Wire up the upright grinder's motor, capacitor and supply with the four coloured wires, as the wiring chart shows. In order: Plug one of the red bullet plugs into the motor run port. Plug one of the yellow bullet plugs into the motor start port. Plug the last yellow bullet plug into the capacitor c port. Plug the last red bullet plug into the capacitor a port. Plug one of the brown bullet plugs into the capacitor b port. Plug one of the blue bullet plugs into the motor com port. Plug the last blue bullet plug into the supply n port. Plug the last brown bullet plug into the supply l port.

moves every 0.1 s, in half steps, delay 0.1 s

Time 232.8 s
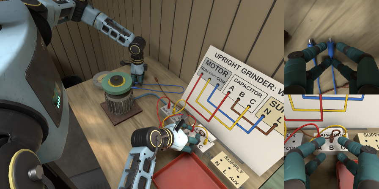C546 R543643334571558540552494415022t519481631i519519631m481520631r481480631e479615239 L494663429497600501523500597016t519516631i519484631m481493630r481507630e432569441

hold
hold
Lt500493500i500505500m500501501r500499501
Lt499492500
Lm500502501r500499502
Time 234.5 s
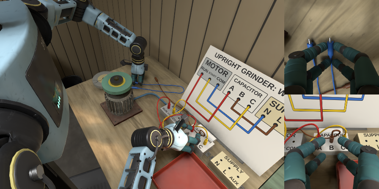C546 R543643334571558540552494415022t519481631i519519631m481520631r481480631e479615239 L494663429496600501523500597008t519510632i519486630m481492630r481508630e432569441

hold
Li500509499m500502500
hold
Li500509497m500502500
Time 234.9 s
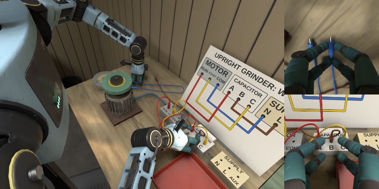C546 R543643334571558540552494415022t519481631i519519631m481520631r481480631e479615239 L494663429496600501523500597007t519511632i519488632m481493630r481508630e432569441

Li500508496m500501500
Li500506497
Li500503497m500500499
Li500503497
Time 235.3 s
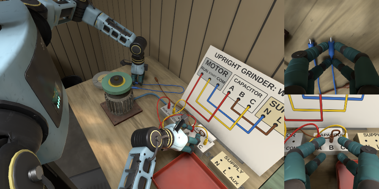C546 R543643334571558540552494415022t519481631i519519631m481520631r481480631e479615239 L494663429496600501523500597008t519511632i519487632m481494631r481508630e432569441

Li500503497m500501498
Li500505497
Li500506497m500502499r500498500
Li500508498m500501500
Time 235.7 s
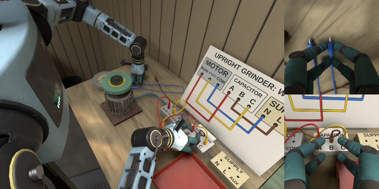C546 R543643334571558540552494415022t519481631i519519631m481520631r481480631e479615239 L494663429496600501523500597008t519510632i519486630m481493629r481507630e432569441

Li500509498
Li500509500r500498500
Li500508500m500501500r500497500
Li500509499
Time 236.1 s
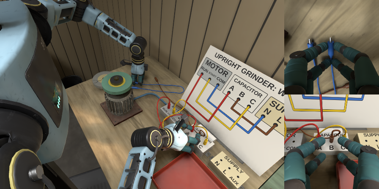C546 R543643334571558540552494415022t519481631i519519631m481520631r481480631e479615239 L494663429496600501522500597008t519511632i519487632m481493630r481507630e432569441

Li500509498r500496499
Li500509497
Li500508496r500496498
Li500500498r500500499
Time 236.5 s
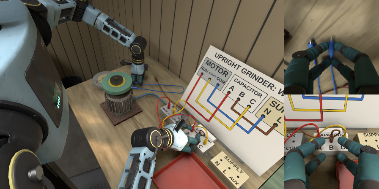C546 R543643333571558540552494415022t519481631i519519631m481520631r481480631e479615239 L494663429496600501522500597007t519511632i519488632m481492630r481506631e432569441

Li500498498
Li500499498m500502500
L497506498i500502497m500504499
L497504498i500505497m500505499
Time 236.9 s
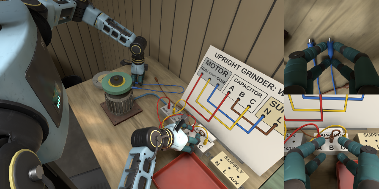C546 R543643334571558540552494415022t519481631i519519631m481520631r481480631e479615239 L494663429496600501523500597010t519510632i519484631m481492630r481507630e432569441

L497502498i500508498m500506499
L497500498i500509500m500506499r500499500
L498498499i500507501
L498494499i500507501m500505498
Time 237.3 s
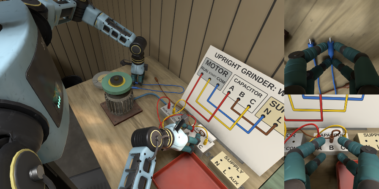C546 R543643334571558540552494415022t519481631i519519631m481520631r481480631e479615239 L494663429496600501523500597008t519511632i519487631m481494631r481508631e432569442

L498492499i500501499m500499499
L498488499i500502498
L498486499i500500498
L498482499i500502497
